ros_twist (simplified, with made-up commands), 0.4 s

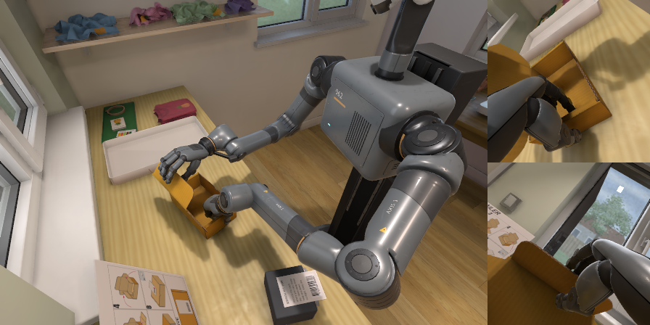R 637 -79 220, 70 35 -62, 55 29 78, 35, tips 17 21 124, 26 73 125, 6 73 125, -15 73 121. L 517 -16 52, -3 5 -100, -54 84 6, 14, tips 17 -24 124, 25 -68 125, 6 -43 75, -13 -40 67. Base. Camera 565 489 783, -19 -70 -69, -96 28 -2

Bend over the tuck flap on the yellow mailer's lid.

right_twist: {linear: {x: -0.029, y: -0.015, z: 0.022}, angular: {x: -0.01, y: 0.06, z: 0.04}}
right_gripper: {position: 0.036}
right_thumb: {thumb_x: 0.000, thumb_y: 0.000, thumb_z: 0.000}
right_index: {index_x: 0.000, index_y: 0.000, index_z: 0.000}
right_middle: {middle_x: 0.000, middle_y: 0.000, middle_z: 0.000}
right_ring: {ring_x: 0.000, ring_y: 0.000, ring_z: 0.000}
left_twist: {linear: {x: 0.002, y: -0.001, z: 0.012}, angular: {x: 0.00, y: 0.00, z: 0.00}}
left_gripper: {position: 0.016}
left_thumb: {thumb_x: 0.000, thumb_y: 0.000, thumb_z: 0.000}
left_index: {index_x: -0.002, index_y: -0.003, index_z: -0.001}
left_middle: {middle_x: 0.000, middle_y: 0.003, middle_z: -0.013}
left_ring: {ring_x: 0.000, ring_y: 0.000, ring_z: 0.000}
cmd_vel: {linear: {x: 0.000, y: 0.000}, angular: {z: 0.000}}
